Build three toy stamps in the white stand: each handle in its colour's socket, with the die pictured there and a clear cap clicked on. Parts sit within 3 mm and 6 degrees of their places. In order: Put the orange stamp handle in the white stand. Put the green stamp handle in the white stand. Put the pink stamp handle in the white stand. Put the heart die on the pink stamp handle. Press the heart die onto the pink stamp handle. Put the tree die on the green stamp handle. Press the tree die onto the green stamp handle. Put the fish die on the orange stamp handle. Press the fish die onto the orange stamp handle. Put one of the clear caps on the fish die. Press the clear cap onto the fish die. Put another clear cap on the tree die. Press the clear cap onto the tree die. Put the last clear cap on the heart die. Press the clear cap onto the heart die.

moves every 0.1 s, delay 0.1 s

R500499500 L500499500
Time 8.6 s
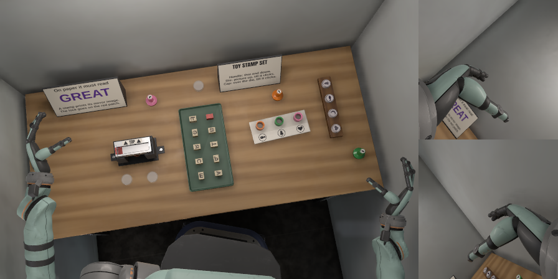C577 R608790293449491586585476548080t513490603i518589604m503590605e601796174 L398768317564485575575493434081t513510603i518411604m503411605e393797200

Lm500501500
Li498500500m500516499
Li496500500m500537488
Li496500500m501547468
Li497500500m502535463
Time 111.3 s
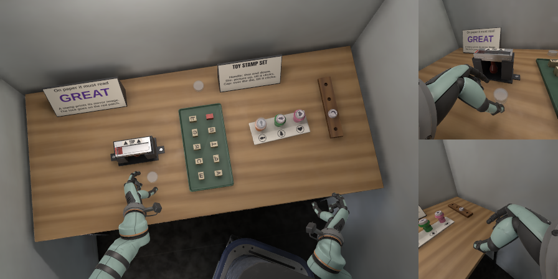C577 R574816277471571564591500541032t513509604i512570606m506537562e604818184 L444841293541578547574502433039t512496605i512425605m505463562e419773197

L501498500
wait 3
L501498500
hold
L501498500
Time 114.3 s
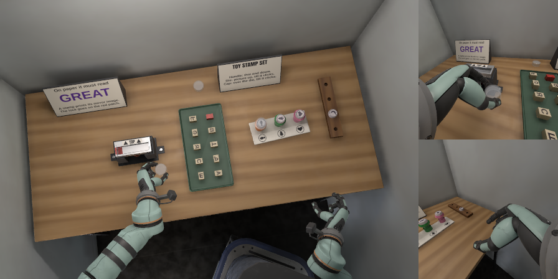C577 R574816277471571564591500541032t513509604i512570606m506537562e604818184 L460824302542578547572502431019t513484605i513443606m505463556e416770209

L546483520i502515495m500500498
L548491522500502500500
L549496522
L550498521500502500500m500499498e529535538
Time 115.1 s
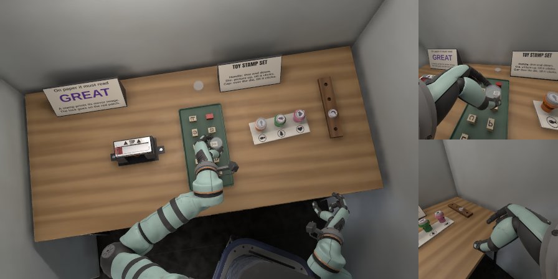C577 R574816277471571564591500541032t513509604i512570606m506537562e604818184 L503820321544578545569502428019t513484605i513443605m505462552e440797240

L549499521500502500500e542517531
L549498521500502500500e543512529
L548498520500502500500e543507528
L549499520e542503527
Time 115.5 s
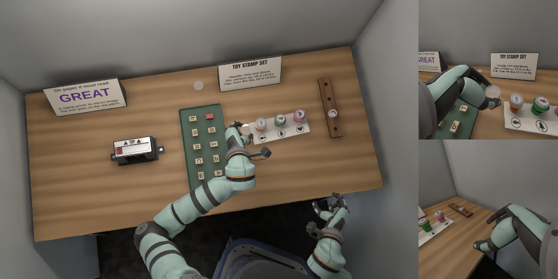C577 R574816277471571564591500541032t513509604i512570606m506537562e604818184 L524820331545578543567503426019t513484605i513443605m505462552e460803253

L548502520501502499500
L545508519
L540513517500501500500
L525517511500501500500
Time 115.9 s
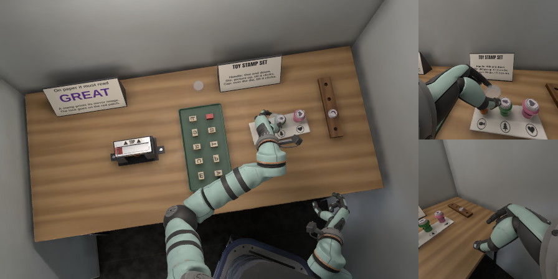C577 R574816277471571564591500541032t513509604i512570606m506537562e604818184 L545824339546578542565503424019t513484605i513443605m505462552e478803263

L510519504e506498504
L501512500
hold
hold
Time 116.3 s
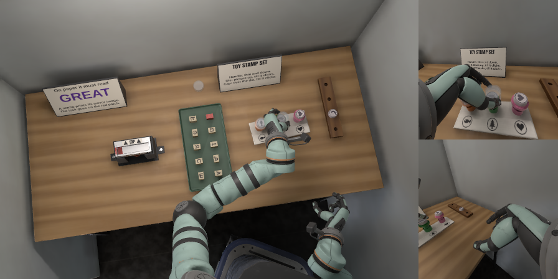C577 R574816277471571564591500541032t513509604i512570606m506537562e604818184 L547830341546578542565503424019t513484605i513443605m505462552e480802264

hold
hold
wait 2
L500499498
hold
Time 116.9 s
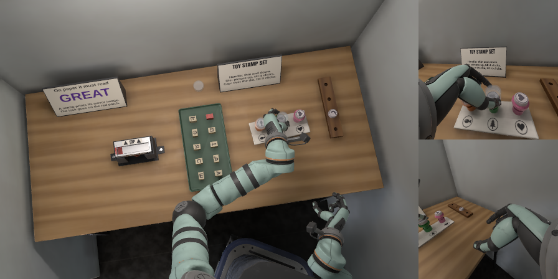C577 R574816277471571564591500541032t513509604i512570606m506537562e604818184 L547830341546578542565503424019t513484605i513443605m505462552e480802263

hold
L500498499
hold
L499499500499500500500
L498500501498500499500
L498502501498500499500
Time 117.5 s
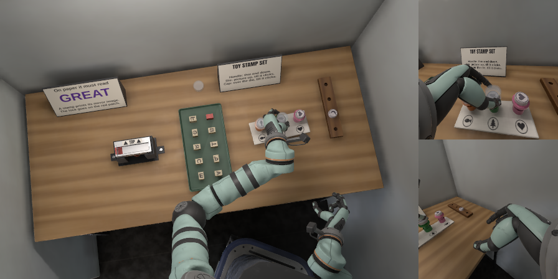C577 R574816277471571564591500541032t513509604i512570606m506537562e604818184 L547830341547578541565502424019t513484605i513443605m505462552e480802264

L499504500
L500506499499500500500
L500507499
L500505499
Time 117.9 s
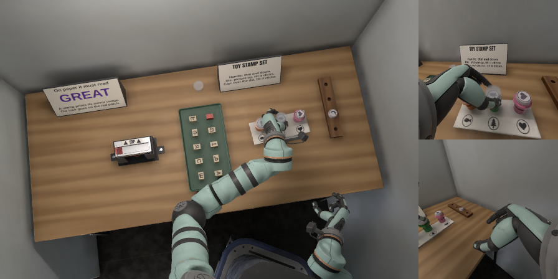C577 R574816277471571564591500541032t513509604i512570606m506537562e604818184 L547833341547579540565500424019t513484605i513443605m505462552e480802263

hold
hold
Lt501487498i501511497
L500498499t500496499i500504499
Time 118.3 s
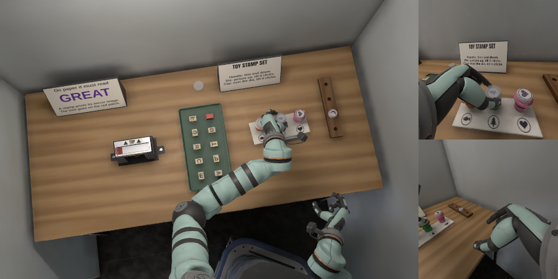C577 R574816277471571564591500541032t513509604i512570606m506537562e604818184 L547834341547579540565500424019t513484605i513443605m505462552e480802263

Lt500501500i500499500
Lt500501500
L501498499t500502500i500499500
Lt500502500i500498500
